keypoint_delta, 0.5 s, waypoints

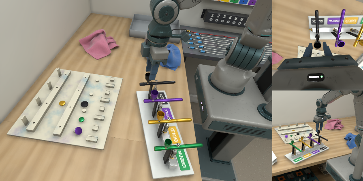R 88 386 492, -1 100 1, 21 1 -98, 36. Base. Camera 1341, 7 70 71, 100 -9 0

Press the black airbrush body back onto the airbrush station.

R517489501454495478513502528 B500500500
